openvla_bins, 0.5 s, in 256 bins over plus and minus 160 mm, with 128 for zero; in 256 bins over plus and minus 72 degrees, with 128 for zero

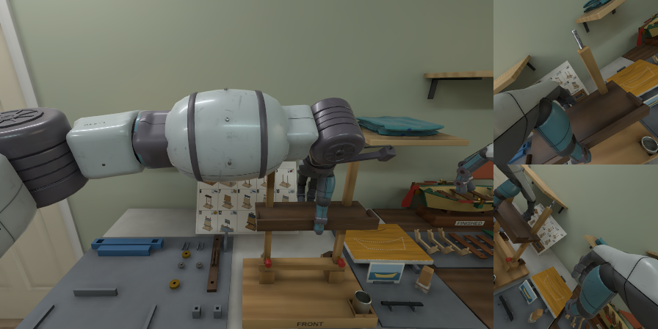R 513 67 489, 6 79 61, -37 -55 75, 49, tips 21 23 153, 34 94 155, 9 92 155. L 159 114 556, 0 94 35, 0 35 -94, 97, tips 21 0 154, 34 -117 155, 9 -117 155. Base. Head 0 20. Camera 1390, 0 -94 -34

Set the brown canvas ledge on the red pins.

123 165 151 145 159 133 91 128 129 127 128 123 127 128 127 127 128 188 151 128 128 128 175 128 128 128 128 128 128 128 128 128 128 128 128 128 128
